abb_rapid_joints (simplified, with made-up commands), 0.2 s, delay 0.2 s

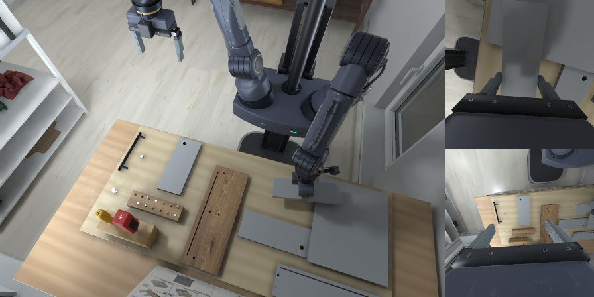R joints 10 0 5 62 -22 115 -15, 335 -391 494, 0 0 -100, 0 100 0, 110. L joints -39 46 -30 104 -12 46 126, 436 134 85, -4 21 -98, 98 18 0, 76. Torso joints 560. Base. Camera 860 -32 988, -48 -17 -86, -30 95 -2
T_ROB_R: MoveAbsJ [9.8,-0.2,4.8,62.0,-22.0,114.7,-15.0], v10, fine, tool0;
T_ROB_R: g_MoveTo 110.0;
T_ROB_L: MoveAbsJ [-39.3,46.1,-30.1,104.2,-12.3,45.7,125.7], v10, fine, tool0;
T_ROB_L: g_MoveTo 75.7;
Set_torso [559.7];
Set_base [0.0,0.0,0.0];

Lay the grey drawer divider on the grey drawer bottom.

T_ROB_L: MoveAbsJ [-31.3,46.5,-34.6,98.0,-7.8,49.7,128.4], v200, fine, tool0;
T_ROB_L: g_MoveTo 65.7;
Set_base [0.2,-0.2,0.0];
